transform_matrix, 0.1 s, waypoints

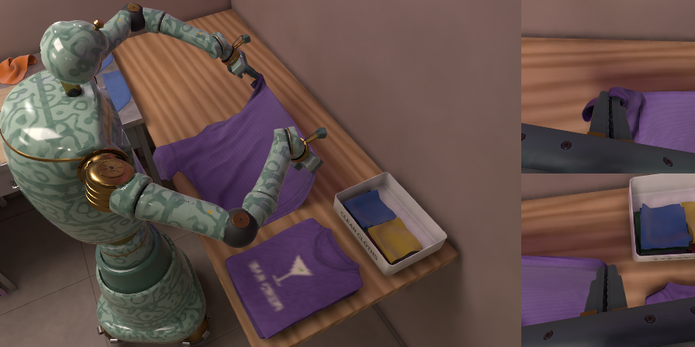R 631 -247 1002, 56 9 -82, 16 -99 0, 2. L 671 243 1003, 65 -18 -74, -27 -96 0, 2. Base. Camera 118 -950 1984, 27 59 -77, 89 -45 -3
right matrix: 0.814 0.156 0.560 0.631 0.131 -0.988 0.086 -0.247 0.566 0.004 -0.824 1.002; gripper: 0.002
left matrix: 0.714 -0.269 0.646 0.671 -0.198 -0.963 -0.183 0.243 0.671 0.003 -0.741 1.003; gripper: 0.002
base: 0.000 0.000 0.000

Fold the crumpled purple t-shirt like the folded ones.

right matrix: 0.814 0.154 0.559 0.632 0.130 -0.988 0.082 -0.248 0.565 0.006 -0.825 0.988
left matrix: 0.715 -0.267 0.646 0.671 -0.198 -0.964 -0.179 0.244 0.671 0.000 -0.742 0.988; gripper: 0.000
